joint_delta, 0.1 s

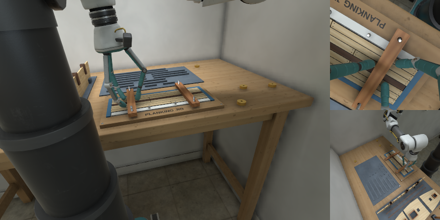R joints 26 42 -69 127 -144 100 164, 231 -114 858, 3 -10 -99, 1 100 -10, 41, tips 0 -27 199, 23 14 200, -24 14 199. Torso joints 527. Base. Camera -242 -130 1070, 86 -17 -49, -23 -97 -6

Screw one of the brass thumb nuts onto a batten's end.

R531550498546540495449491t500506499i493496498m506496499 B500500500
